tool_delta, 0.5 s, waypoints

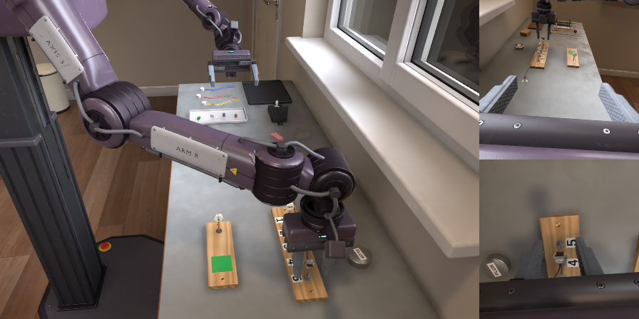R 132 521 424, 1 100 0, -99 1 -11, 42. L -13 370 946, 11 27 -96, -99 -1 -12, 110. Camera 577, 0 56 83, 100 0 0

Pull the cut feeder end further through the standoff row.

R499500500500500500460 L500500500500500500500
